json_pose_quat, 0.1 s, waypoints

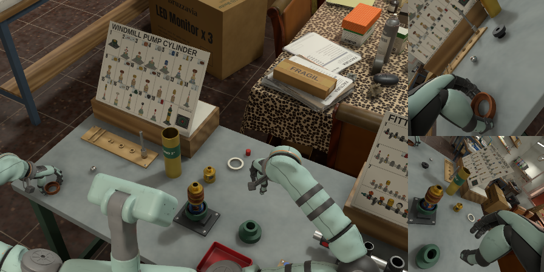R 419 -302 241, 0 0 -100, 94 35 0, 33, tips 13 17 104, 20 62 106, 5 62 105. L 544 382 14, 0 0 -100, -85 53 0, 46, tips 13 -10 105, 20 -68 105, 5 -69 105. Base. Camera -414 -245 1214, 72 8 -69, 10 -100 -1
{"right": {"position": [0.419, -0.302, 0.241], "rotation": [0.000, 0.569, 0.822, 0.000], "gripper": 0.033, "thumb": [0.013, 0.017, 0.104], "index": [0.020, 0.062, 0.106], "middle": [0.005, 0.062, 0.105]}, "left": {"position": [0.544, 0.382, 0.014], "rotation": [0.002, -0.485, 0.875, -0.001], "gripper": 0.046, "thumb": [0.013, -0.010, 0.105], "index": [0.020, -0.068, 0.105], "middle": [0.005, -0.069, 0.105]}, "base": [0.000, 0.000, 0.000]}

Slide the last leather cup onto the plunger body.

{"right": {"rotation": [-0.001, 0.568, 0.823, 0.001], "thumb": [0.013, 0.016, 0.104]}, "left": {"position": [0.544, 0.382, 0.024], "rotation": [0.002, -0.484, 0.875, 0.001], "gripper": 0.030, "thumb": [0.014, -0.021, 0.104], "index": [0.019, -0.060, 0.105], "middle": [0.005, -0.063, 0.104]}, "base": [0.000, -0.001, 0.000]}
